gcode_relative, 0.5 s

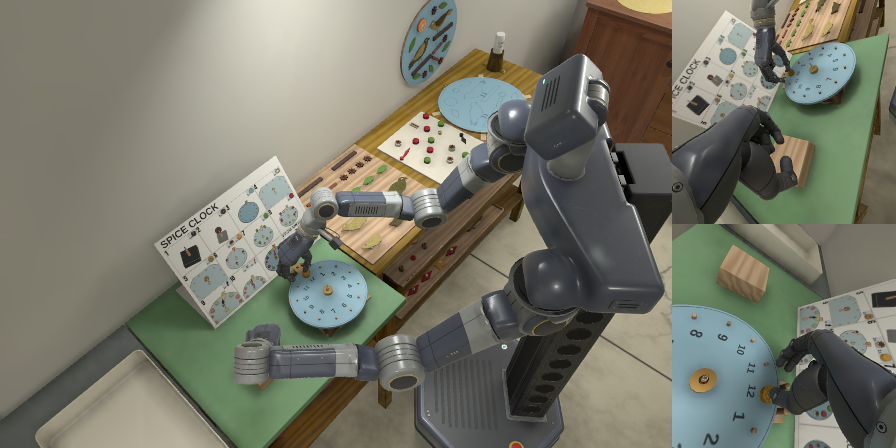R 612 -67 73, 0 0 -100, 81 59 0, 29, tips 14 24 124, 24 68 125, 6 69 125, -10 40 66, -21 39 60. L 614 220 157, 0 0 -100, -14 99 0, 9, tips 17 -30 106, 18 -64 108, 7 -44 74, -10 -40 66, -21 -39 60. Base. Camera 353 739 1296, 11 -62 -77, -99 -9 -7

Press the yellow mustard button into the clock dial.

T1 G91 G1 X-7.6 Y-21.6 Z32.6 A-0.1 B0.1 C-0.5 S32.9
T1 M100 (thumb) 0.7 -1.9 1.2
T1 M100 (index) -0.1 3.4 0.1
T1 M100 (middle) 0.0 1.9 0.0
T2 G91 G1 X1.6 Y0.1 Z-1.0 A0.0 B0.0 C0.0 S9.2
